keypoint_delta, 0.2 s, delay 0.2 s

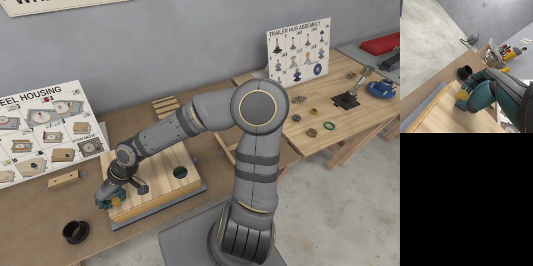R -252 581 206, 0 100 0, -90 0 -43, 25, tips 12 20 104, 18 58 105, 3 57 105. Base. Camera 1485, 0 78 63, 100 0 0

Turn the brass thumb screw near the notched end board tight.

R500502501466501532536501470t501497500i500502500m501503500 B500500500
